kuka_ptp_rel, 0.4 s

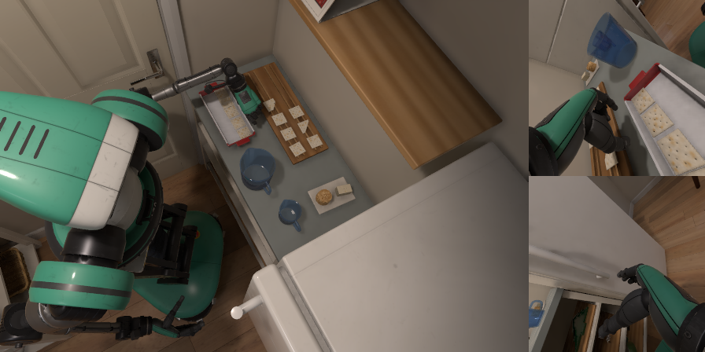R joints -51 16 -1 89 -1 37 113, 185 -235 767, 68 73 -11, 66 -67 -36, 96, tips 15 -12 123, 21 106 124, 4 106 125, -13 107 122, -28 104 102. L joints -23 33 43 101 76 -81 -90, 310 502 906, 24 17 -96, -54 84 1, 38, tips 15 -10 124, 15 -83 126, 6 -44 74, -10 -40 65, -22 -40 59. Torso joints 365. Base. Camera 348 -225 2089, 3 37 -93, 99 9 7

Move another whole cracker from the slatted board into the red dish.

R: PTP_REL {A1 -0.02, A2 0.02, A3 0.01, A4 -0.07, A5 0.02, A6 0.13, A7 0.03}
L: PTP_REL {A1 26.19, A2 11.36, A3 -20.71, A4 -26.32, A5 1.09, A6 -3.12, A7 1.57}
L: SET_little({little_x 0.7, little_y 1.0, little_z 1.2})
